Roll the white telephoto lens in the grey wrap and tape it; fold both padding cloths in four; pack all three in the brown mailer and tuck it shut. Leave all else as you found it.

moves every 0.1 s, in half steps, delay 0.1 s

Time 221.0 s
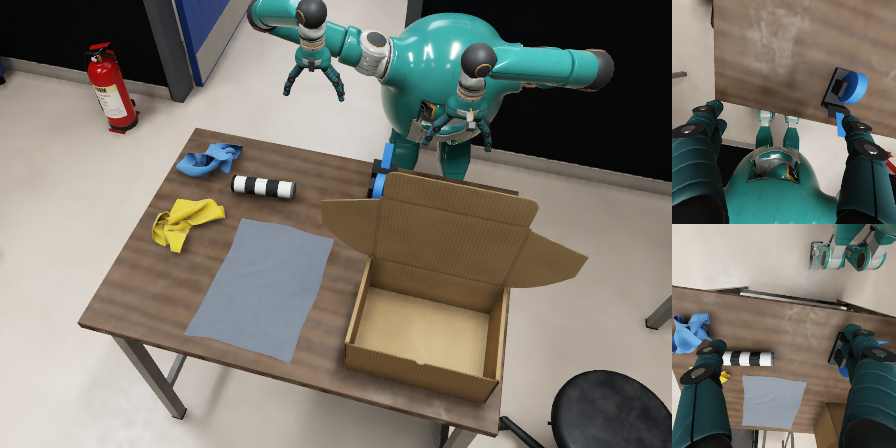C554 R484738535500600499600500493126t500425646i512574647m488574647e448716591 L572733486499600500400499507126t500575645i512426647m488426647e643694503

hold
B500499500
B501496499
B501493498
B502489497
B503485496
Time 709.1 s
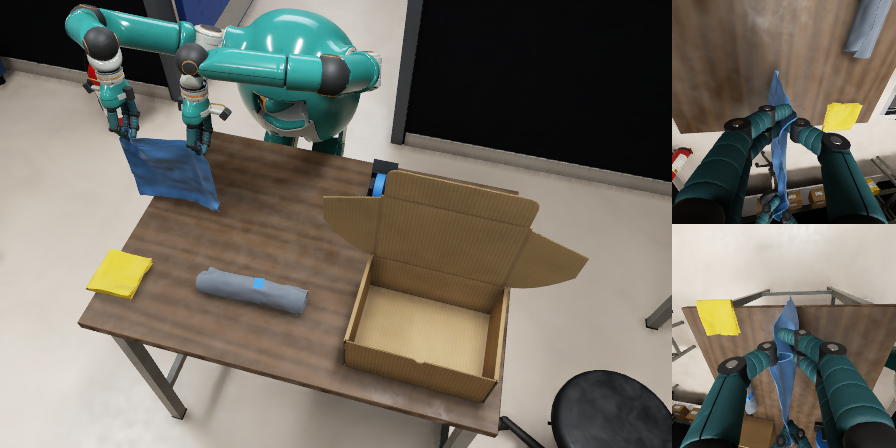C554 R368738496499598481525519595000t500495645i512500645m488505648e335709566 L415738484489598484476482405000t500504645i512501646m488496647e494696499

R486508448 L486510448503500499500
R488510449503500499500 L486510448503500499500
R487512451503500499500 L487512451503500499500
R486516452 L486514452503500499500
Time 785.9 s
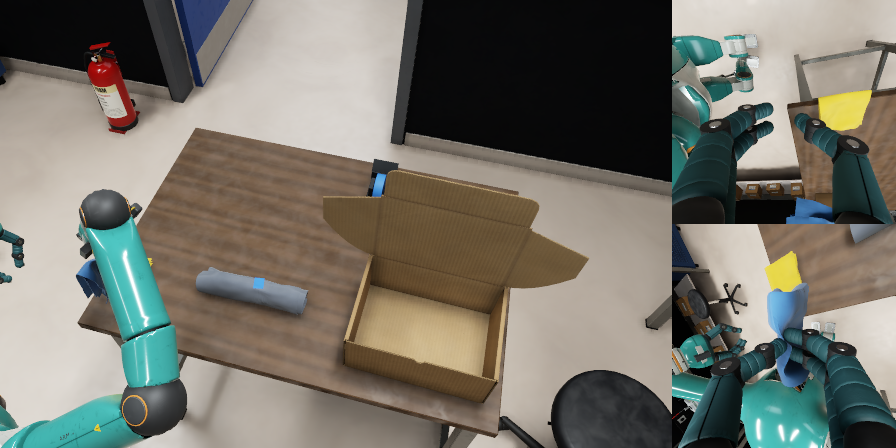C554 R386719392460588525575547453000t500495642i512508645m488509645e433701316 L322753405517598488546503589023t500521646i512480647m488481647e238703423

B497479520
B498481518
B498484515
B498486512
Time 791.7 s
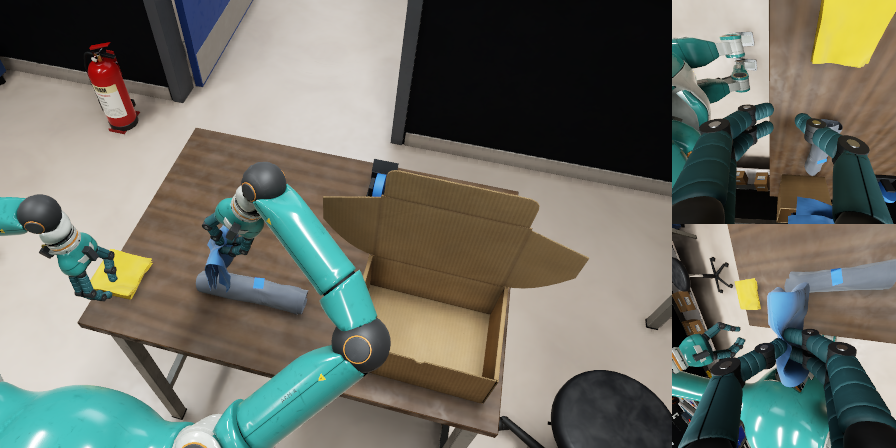C554 R443719401455588513585547475000t500495642i512508645m488509645e509701340 L376753397522597495523500597023t500521646i512481646m488480647e289704388

L467508521513512484500t500502500i500498500m500498500
L460512525515516483500
L456514529516518481500t500502500i500498500m500498500
L456516529517518480500i500498500m500498500
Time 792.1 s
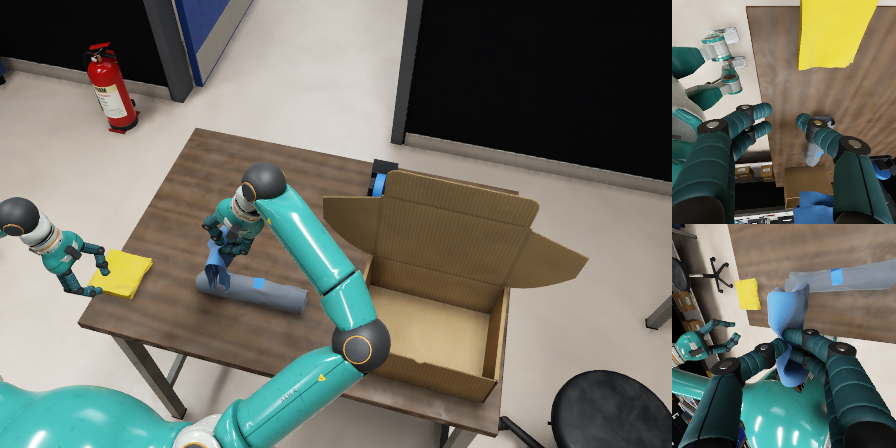C554 R443719401455588513585547475000t500495642i512508645m488509645e509701340 L370755400531595500530490595027t500522646i512479647m488479647e278710382

L457516527518518478500t500502500i500497500m500497500
L459516526517518480500m500498500
L459518526517516480500t500503500i500497500m500497500
L461520527515516479500m500498500
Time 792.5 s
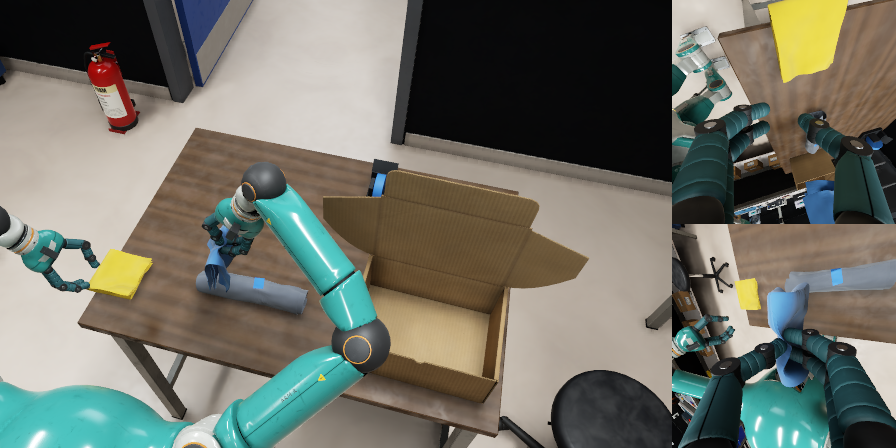C554 R443719401455588513585547475000t500495642i512508645m488509645e509701340 L360758407547588508540470587031t500525646i512476647m488476647e266717370

L464520526517518480500t500503500i500498500m500498500
L464520526517518480500
L467520526518518478500t500502500i500498500m500498500
L468520524517518480500
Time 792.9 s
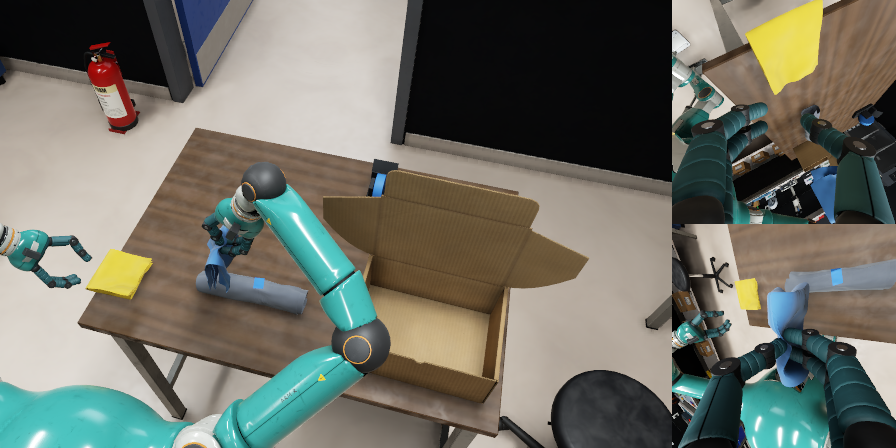C554 R443719401455588513585547475000t500495642i512508645m488509645e509701340 L352762413562578512545453576037t500528646i512474647m488474647e259722358

L470522523517518480500
L469524525518518478500
L469524525518518478500i500499500
L470524523519518481500
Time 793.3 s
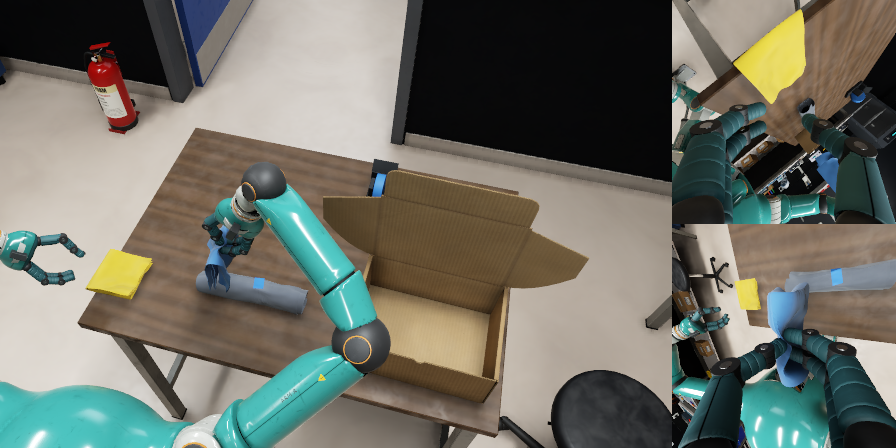C554 R443719401455588513585547475000t500495642i512508645m488509645e509701340 L345767419575565512545437563039t500529646i512472647m488472647e257724352

L470526523519518481500
L470528523517518480500
L470528523518518478500t500501500m500499500
L473528522520518479500
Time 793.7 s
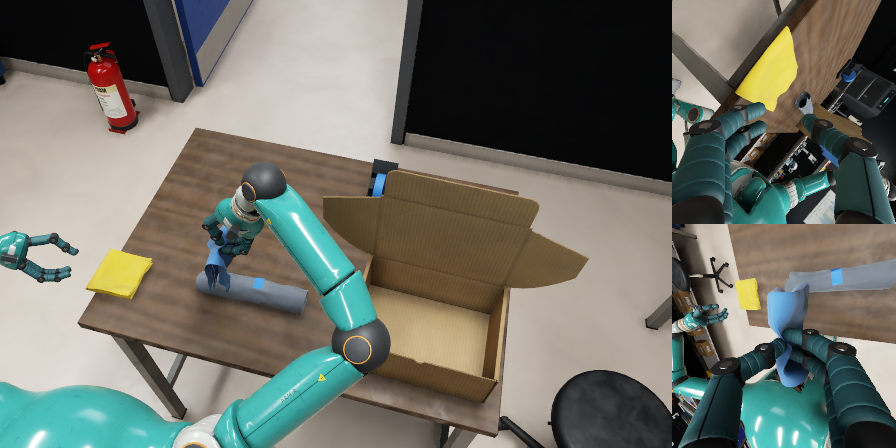C554 R443719401455588513585547475000t500495642i512508645m488509645e509701340 L339772424585552510542423548040t500529646i512472647m488472647e257725353

L476530521520518479500
L481532519517518480500
L483532520517516480500i500499500
L487532520518516478500
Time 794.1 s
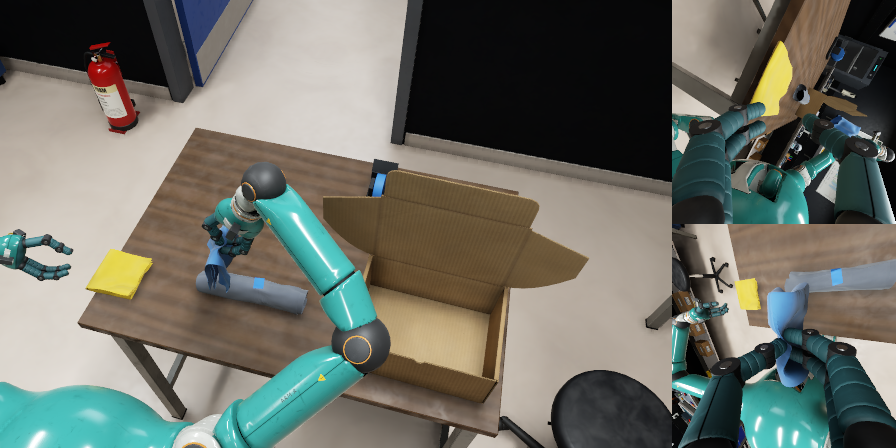C554 R443719401455588513585547475000t500495642i512508645m488509645e509701340 L334777428592539505535413534041t500530646i512472647m488472647e259726361

L491532518518518478500
L496534516519518481500
L502536514519516481500
L505532512516514481500e532530555
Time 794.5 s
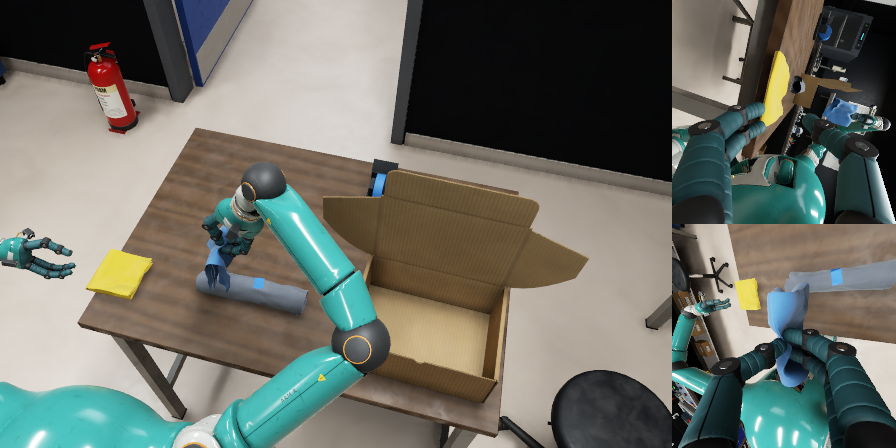C554 R443719401455588513585547475000t500495642i512508645m488509645e509701340 L331785432597522495523404515041t500530646i512471647m488471647e264730374

L506530510514512482500
L507526508512512486500
L506522505508510488500
L504516505506506492500
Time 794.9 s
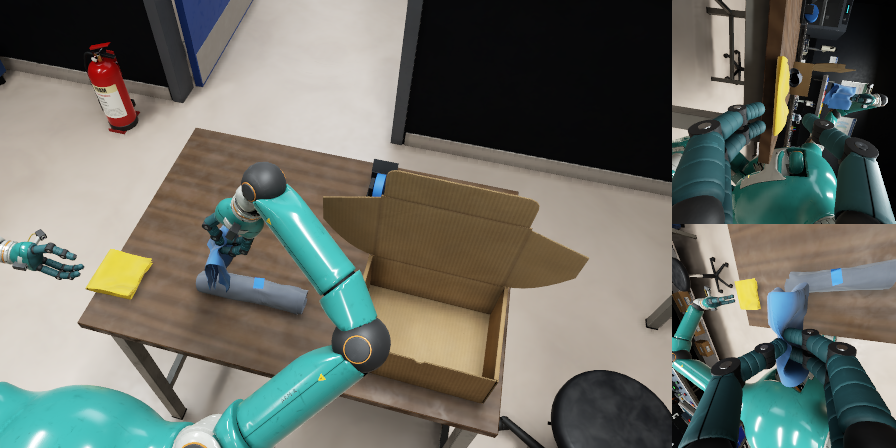C554 R443719401455588513585547475000t500495642i512508645m488509645e509701340 L333791434599511487511401503041t500530646i512471647m488471647e271737384

L505512503505504494500
hold
hold
hold
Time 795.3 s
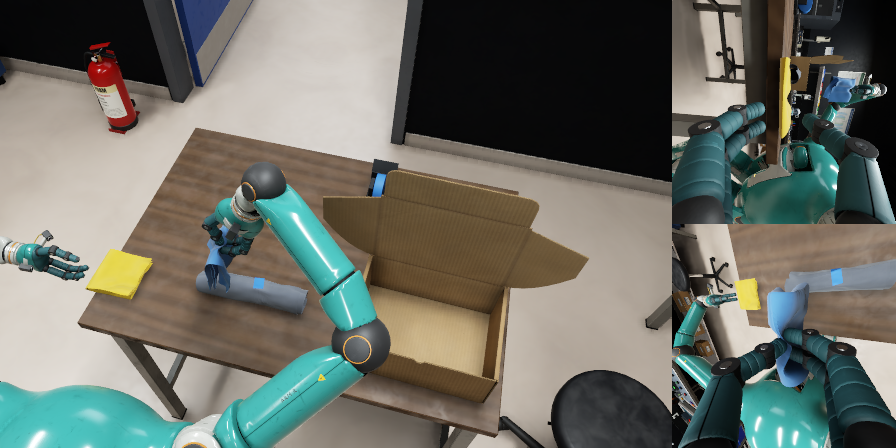C554 R443719401455588513585547475000t500495642i512508645m488509645e509701340 L334794435598507484506400499041t500530646i512471647m488471647e274741388

hold
L504502500
L512502499500502500500
L518504496499504497500
L523504494499504497500t500499500i500501500m500501500
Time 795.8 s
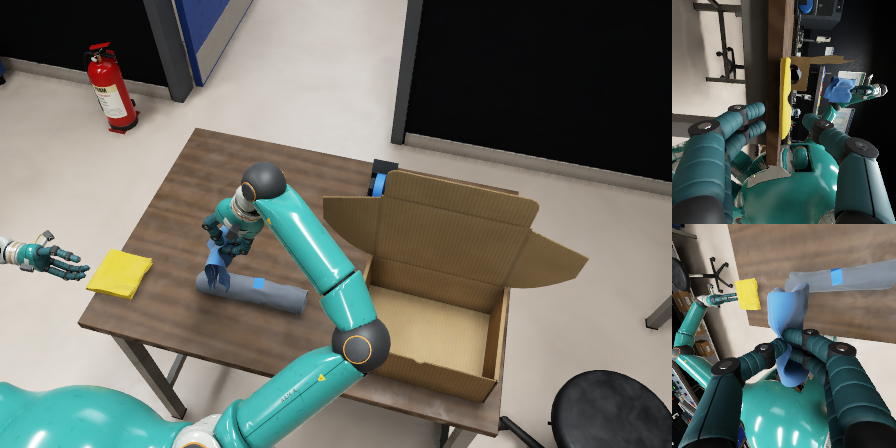C554 R443719401455588513585547475000t500495642i512508645m488509645e509701340 L335794434598507483507400499041t500530646i512471647m488471647e274741388

L530506493499504497500
L538506492499506497500
L538504492499506497500t500495498i500503499m500503499e517500515
L538502492499506497500t500497500i500503500m500503500
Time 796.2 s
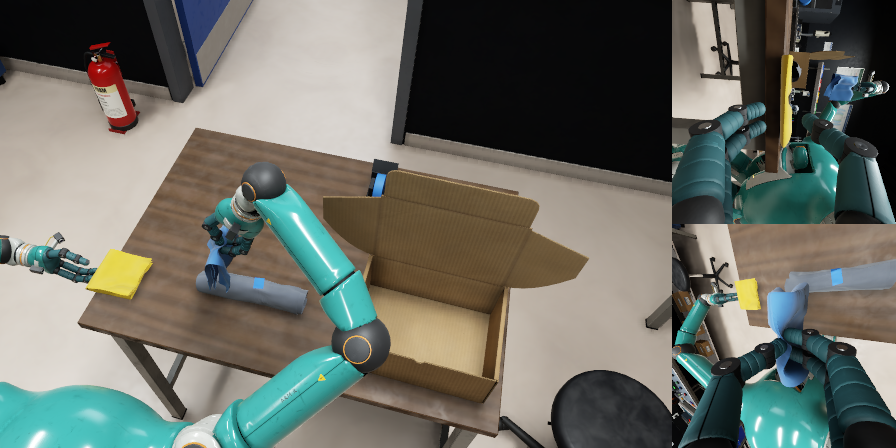C554 R443719401455588513585547475000t500495642i512508645m488509645e509701340 L341795433598504480504400499040t500529646i512472647m488472647e276743390

L535502493499504497500t500495498i500503499m500504499
L528502494499504497500t500499500i500502500m500502500
L520500497t500496499i500503499m500503499
L513500497501502498500t500501501i500501501m500500501
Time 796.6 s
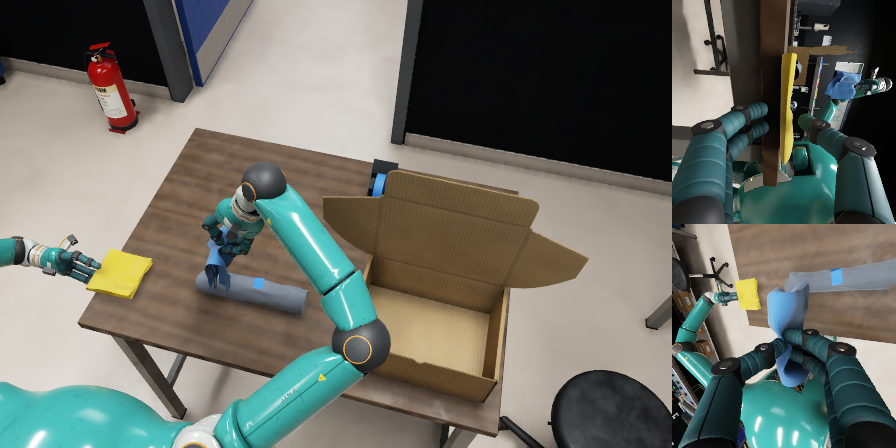C554 R443719401455588513585547475000t500495642i512508645m488509645e509701340 L348796432597503477503400500033t500525645i512474646m488475646e279743393

L507500499t500497500i500502500m500503500
Lt500502501i500500501m500499501
hold
Li500499501m500498501
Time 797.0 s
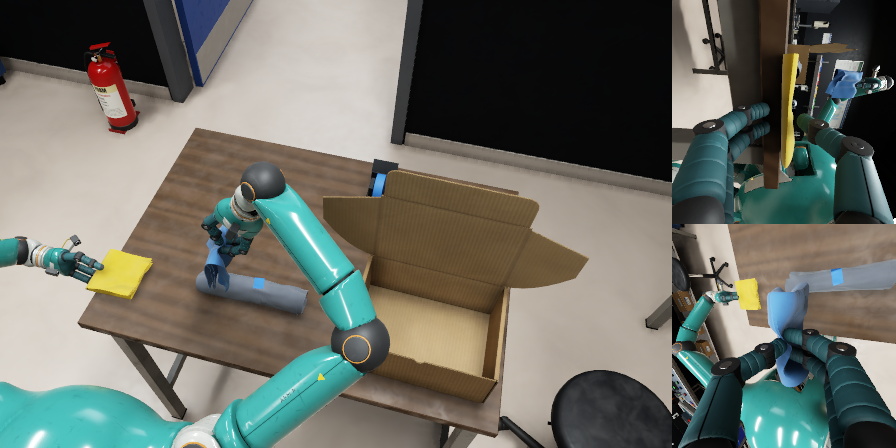C554 R443719401455588513585547475000t500495642i512508645m488509645e509701340 L349796431597502475502400499030t500524645i512476646m488477646e279744393

Lt500500501
L504496500t500496499i500502500m500501500
L503496499t500491498i500505499m500505499
L500496500t500485495i500511497m500511497
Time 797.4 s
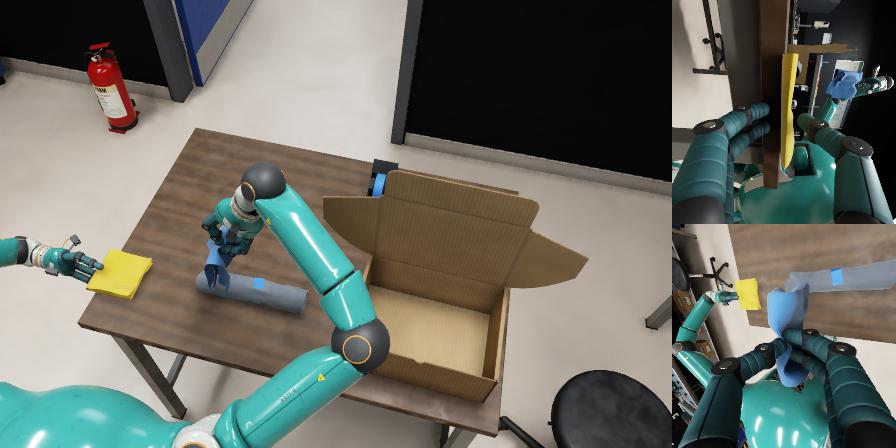C554 R443719401455588513585547475000t500495642i512508645m488509645e509701340 L349796431597502475502400499029t500523645i512476646m488477646e279744393

L499496502t500483493i500514496m500514496
Lt500505501i500499501m500498501
Lt500511504
Lt500513505i500492503
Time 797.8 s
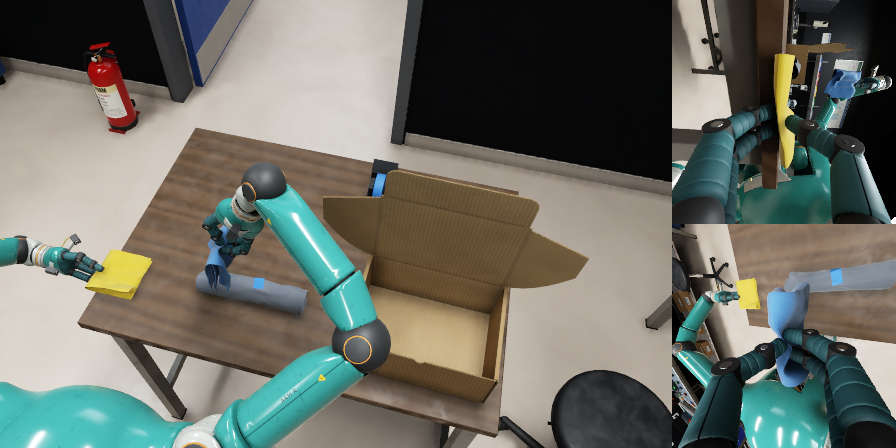C554 R444719401455588513585547475000t500495642i512508645m488509645e509701340 L349795432597502475502400499011t500513642i512485644m488485644e279744393

L498500499
hold
hold
hold
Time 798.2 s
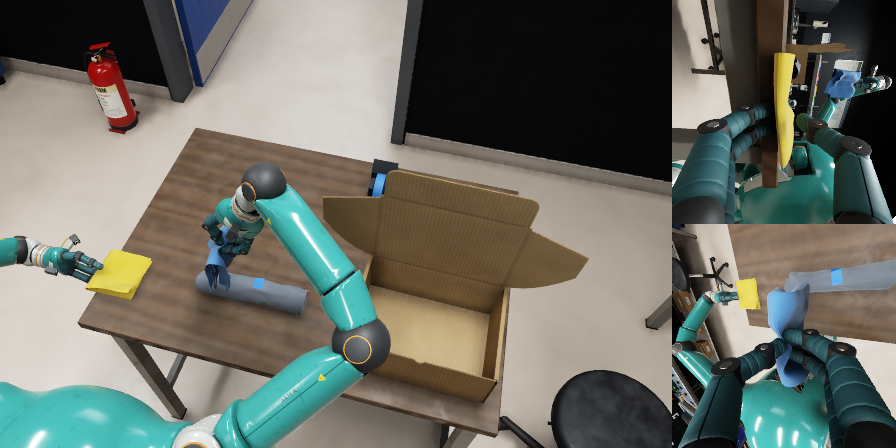C554 R443719401455588513585547475000t500495642i512508645m488509645e509701340 L349795431597502475501400499026t500522646i512479646m488479646e279744393

hold
L497500501
hold
L500500500
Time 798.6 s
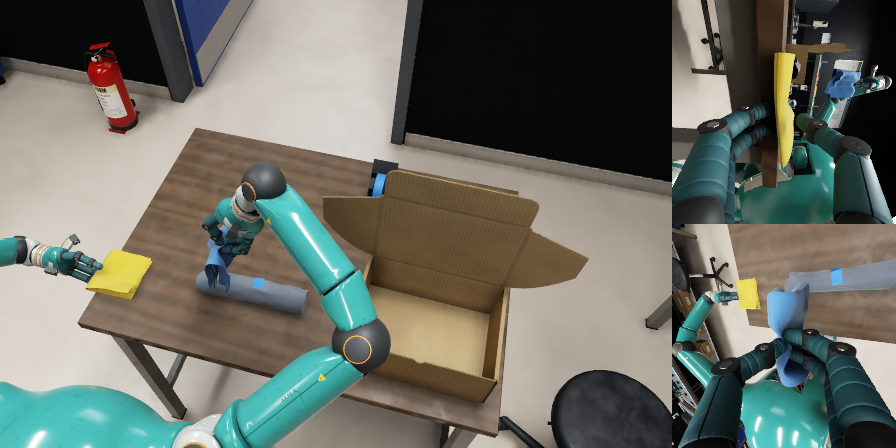C554 R443719401455588513585547475000t500495642i512508645m488509645e509701340 L349795431597502475501400499026t500522646i512479647m488479646e279744393

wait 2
Lt500497499i500502500m500501500
Lt500489496i500508497m500507498
Lt500497499i500502499m500501500
Lt500489497i500508498m500508498
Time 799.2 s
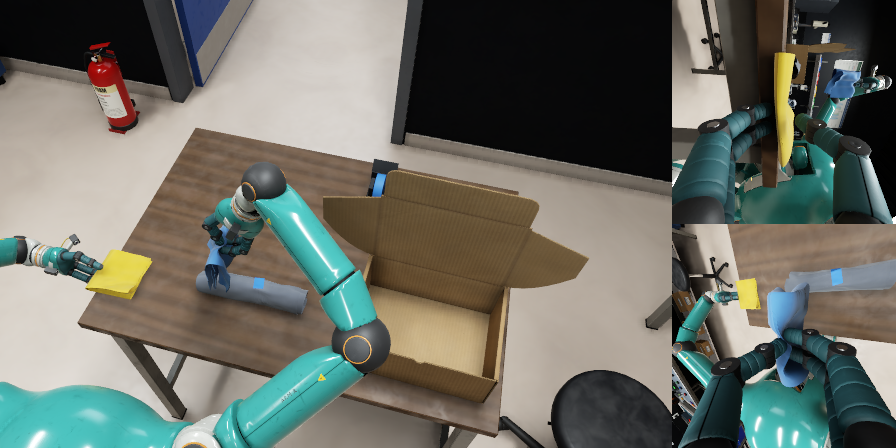C554 R443719401455588513585547475000t500495642i512508645m488509645e509701340 L349795431597502475501400499022t500519645i512481646m488480646e279744393

Lt500503502i500499501m500499501
Lt500496499i500503500m500504499
Lt500502503i500499502m500500502
Lt500497499i500502500m500502500
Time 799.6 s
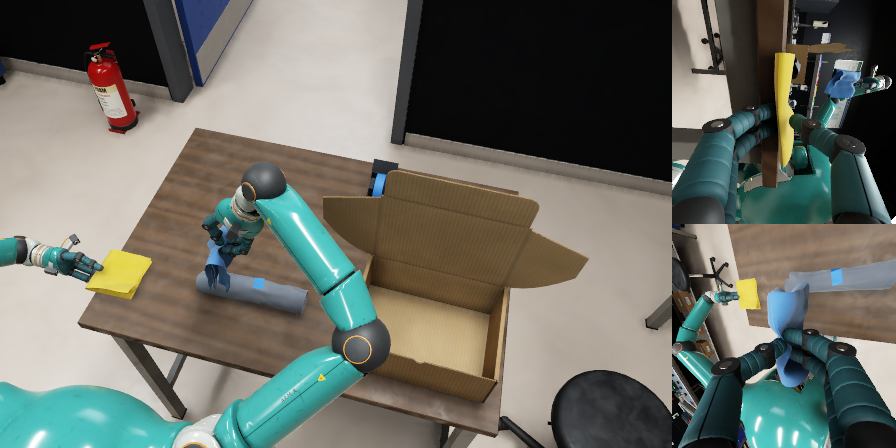C554 R443719401455588513585547475000t500495642i512508645m488509645e509701340 L349795431597502475501400499012t500514644i512485646m488485645e279744393

Lt500488495i500509497m500509497
Lt500498500i500501500m500501500
Lt500495499i500505499m500505499
Lt500505502i500497501m500497501
Lt500493497i500506498m500506498
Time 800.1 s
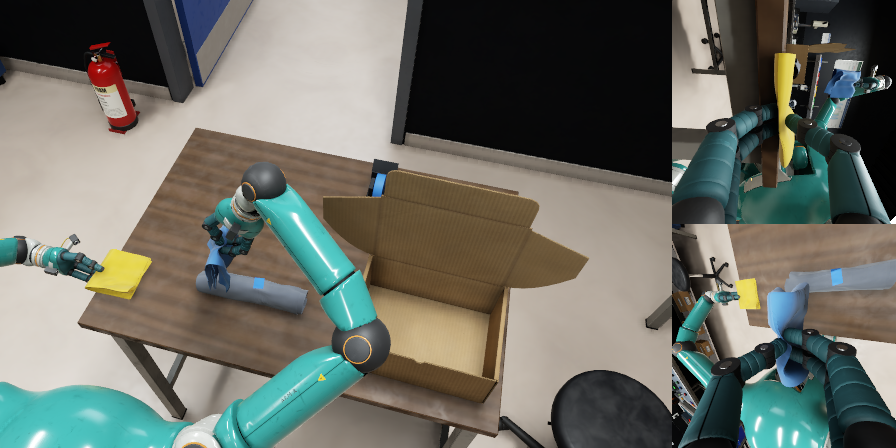C554 R443719401455588513585547475000t500495642i512508645m488509645e509701340 L349795431597502475501400499004t500510643i512489645m488488645e279744393

Lt500484493i500513495m500513495
Lt500479489i500517493m500517493
Li500516493
Lt500480489i500517493m500517493
hold
hold
Li500517492m500517492
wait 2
L500496500501500503500
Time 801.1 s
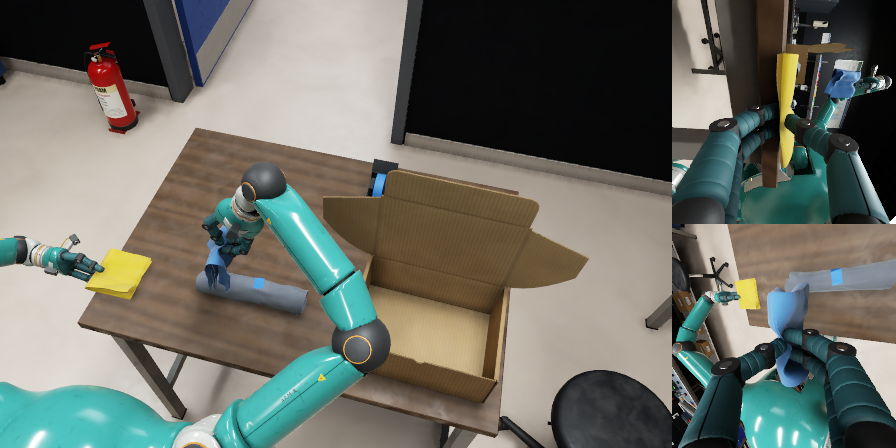C554 R443719401455588513585547475000t500495642i512508645m488509645e509701340 L349795431597502475501400499001t500508643i512490645m488490645e279744393

L498490499502500505500
L497482501502498510500
L497478501503498513500
L498470499503498515500
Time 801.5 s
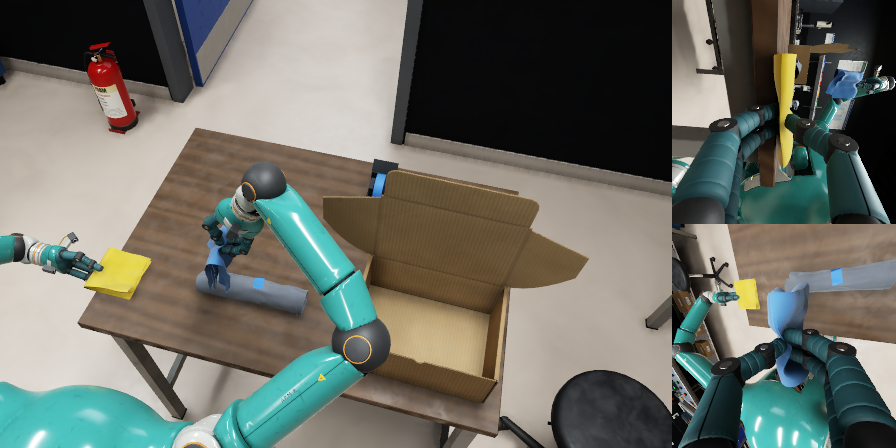C554 R443719401455588513585547475000t500495642i512508645m488509645e509701340 L349793432597506476506400499001t500508643i512490645m488490645e277741391

L500468500504500518500
L500464500505498521500
L503462499506498523500
L505464498506498523500
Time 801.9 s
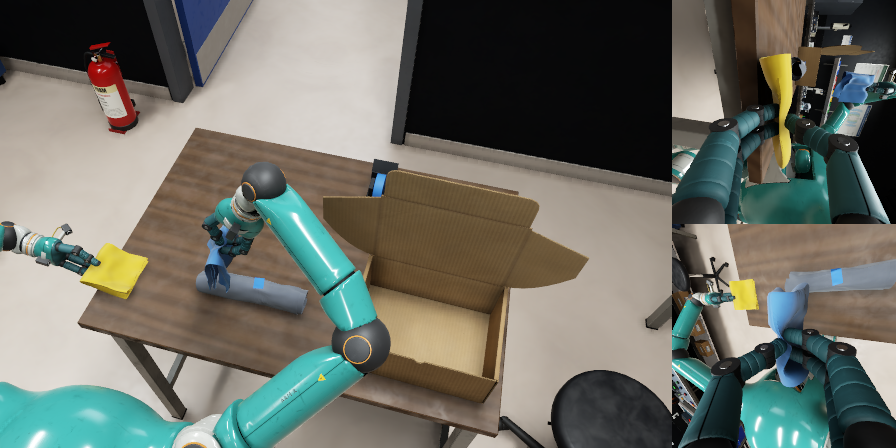C554 R443719401455588513585547475000t500495642i512508645m488509645e509701340 L348787432596519478519402496001t500508643i512490645m488490645e274733386

L508466497506498523500e489460474
L511468497505498525500
L514466494505498525500
L515468492505498525500i500518492
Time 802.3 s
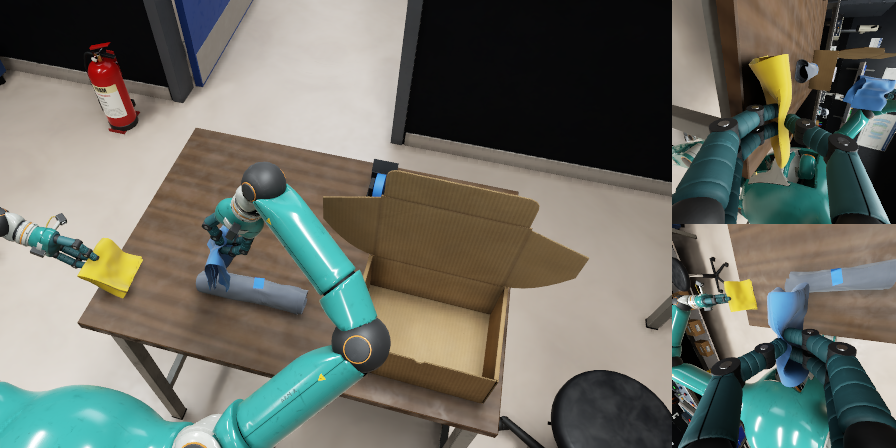C554 R443719401455588513585547475000t500495642i512508645m488509645e509701340 L350780431592534480534406493001t500508643i512490645m488490645e271725381

L515466492503498524500
L515462492503496524500
L517458493506496523500
L518452491506498523500
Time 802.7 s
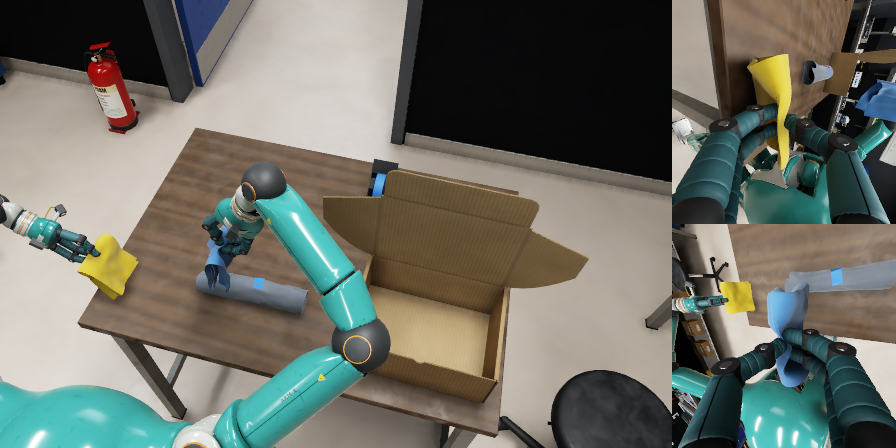C554 R443719401455588513585547475000t500495642i512508645m488509645e509701340 L353772429583554484553416491001t500507643i512489646m488490645e269720377

L523446487504498522500
L526440484503496524500
L528436481503496524500e509480500
L529434479503496524500e512482506
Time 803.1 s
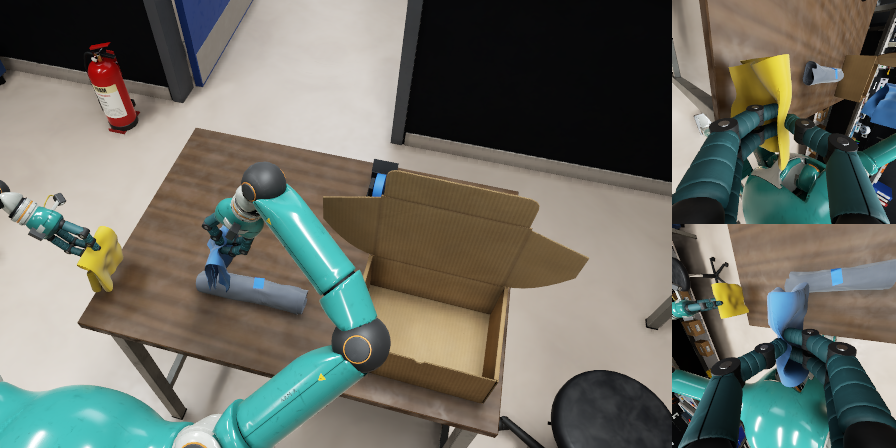C554 R443719401455588513585547475000t500495642i512508645m488509645e509701340 L357763427574566488565425489001t500507643i512489646m488490645e270715375

L529434479504496522500e519480512
L529434479502498521500e523478516
L528434481502498519500m500518492e527480521
L525436482502498514500e528480519
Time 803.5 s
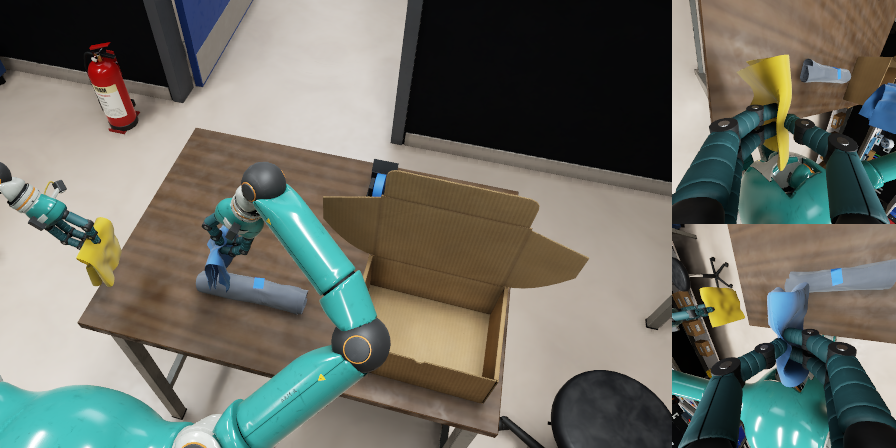C554 R443719401455588513585547475000t500495642i512508645m488509645e509701340 L364747422560579492579439489000t500507643i512489646m488490645e274711377

L525440482501500512500e528478516
L525438482500500509500e529478517
L525438482501500507500i500519491e530478516
L523446482501500507500e528482515
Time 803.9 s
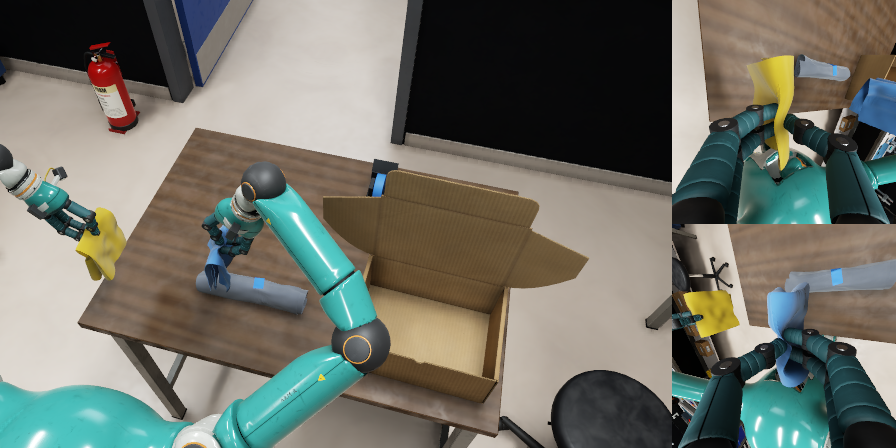C554 R443719401455588513585547475000t500495642i512508645m488509645e509701340 L369733418553585493584447489000t500506643i512489646m488489646e280706381

L519452485501500507500e528486516
L515460488502500505500e525488513
L512468490500500504500e520492510
L508476493e517496511
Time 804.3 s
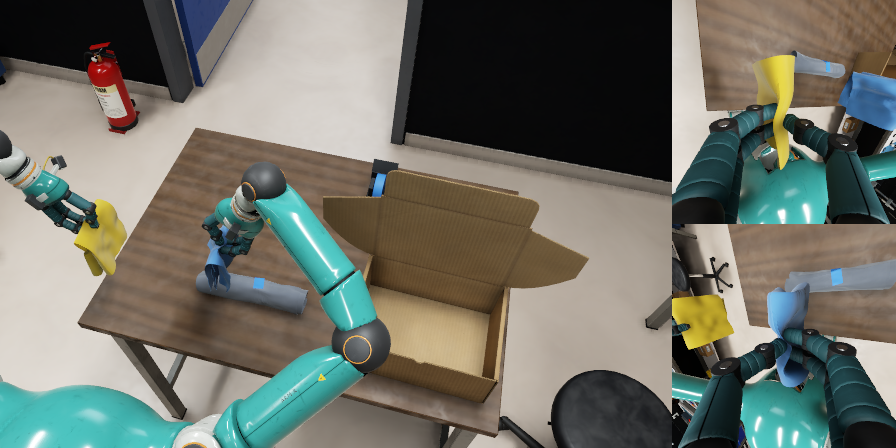C554 R443719401455588513585547475000t500495642i512508645m488509645e509701340 L373723415548587494587451489000t500506642i512489646m488489646e286702384

L506482496501500503500e512498508
L504492497
L501496498500500500500
hold
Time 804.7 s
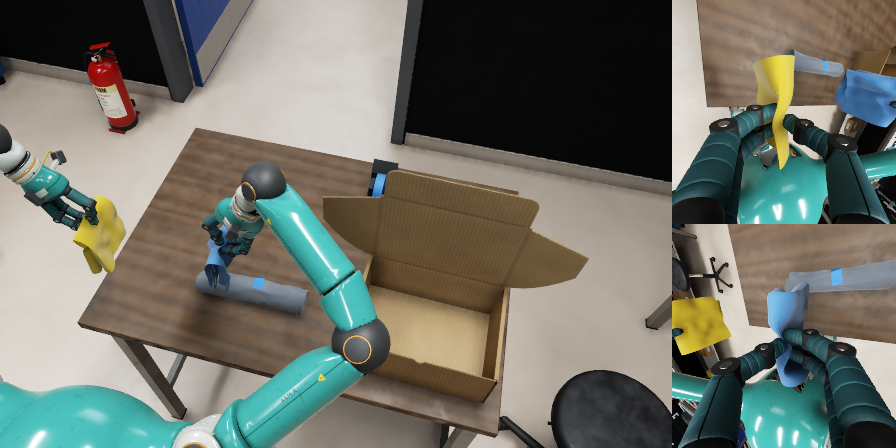C554 R443719401455588513585547475000t500495642i512508645m488509645e509701340 L375719414546588494588453489000t500506642i512489646m488489646e289702386

hold
hold
hold
hold
